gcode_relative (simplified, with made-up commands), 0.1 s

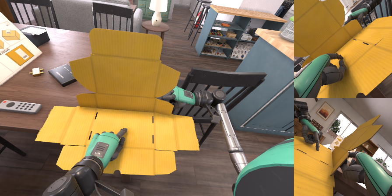R 466 -288 774, 33 62 -72, 34 63 70, 0, tips 32 78 95, 27 109 122, 6 40 64, -10 38 59, -22 37 55. L 383 -69 738, 27 -22 -94, -74 57 -35, 0, tips 33 -78 95, 29 -112 121, 5 -40 64, -10 -38 58, -22 -38 54. Base. Head -26 33. Camera 186 -39 1190, 59 -37 -71, -43 -90 11

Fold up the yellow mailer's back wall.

T1 G91 G1 X-8.4 Y2.8 Z1.2 A-3.5 B1.9 C0.1 S0.2
T1 M100 (index) 0.8 1.4 -1.6
